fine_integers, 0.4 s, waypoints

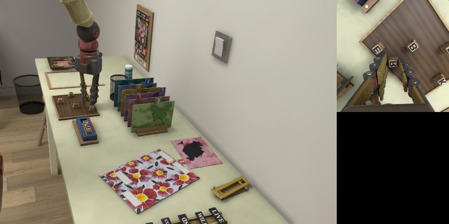R 509 330 39, 0 0 -100, -80 61 0, 24. Camera 297 -795 596, 41 79 -46, 91 -40 11
50895,32982,3902,-13960,28140,45,2429

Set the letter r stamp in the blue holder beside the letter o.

50872,32973,3922,-13957,28139,45,1127
